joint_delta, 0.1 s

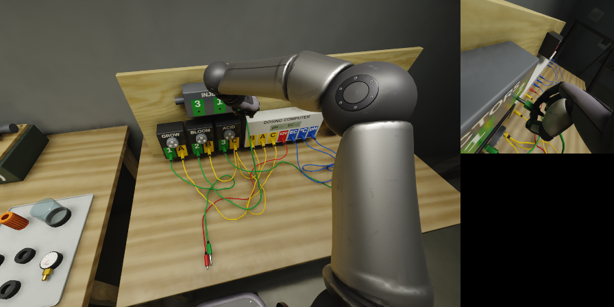R joints 134 15 36 78 104 79 -38, 607 -164 241, 37 6 -93, -1 -100 -6, 3, tips 13 27 90, 15 47 92, 5 38 52, -9 36 47. Torso joints 712. Base. Head -12 48. Camera 126 -18 603, 66 -14 -74, -21 -98 0

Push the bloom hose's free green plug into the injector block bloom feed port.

R483489503467501500486497t504523485i505478481m500500500r500500500 B500500500
